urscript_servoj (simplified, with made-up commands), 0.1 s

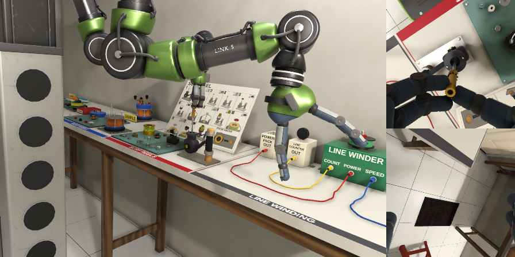R joints 61 -12 118 -8 -111 -2, 236 -555 184, 19 -55 -82, 46 -68 56, 126, tips 0 -75 146, 12 74 147, -12 74 147. L joints -35 13 90 -36 -102 -100, 484 3 179, -9 -5 -99, 59 81 -9, 0, tips 0 9 129, 12 -10 131, -12 -4 129. Torso joints 789. Base. Camera -327 -747 338, 72 67 -21, 69 -72 7
right: servoj([1.0615, -0.2118, 2.0660, -0.1339, -1.9448, -0.0365])
right: rq_move(0)
right: set_thumb([0.000, -0.075, 0.146])
right: set_index([0.012, 0.074, 0.147])
right: set_middle([-0.012, 0.074, 0.147])
left: servoj([-0.6052, 0.2271, 1.5761, -0.6243, -1.7806, -1.7523])
left: rq_move(255)
left: set_thumb([0.000, 0.009, 0.129])
left: set_index([0.012, -0.010, 0.131])
left: set_middle([-0.012, -0.004, 0.129])
set_torso([0.789])
set_base([0.000, 0.000, 0.0000])

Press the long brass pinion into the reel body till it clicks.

left: servoj([-0.6053, 0.2253, 1.5692, -0.6232, -1.7735, -1.7471])
left: set_thumb([0.000, 0.006, 0.127])
left: set_index([0.012, -0.002, 0.127])
left: set_middle([-0.012, -0.005, 0.129])
set_base([0.000, 0.000, -0.0001])
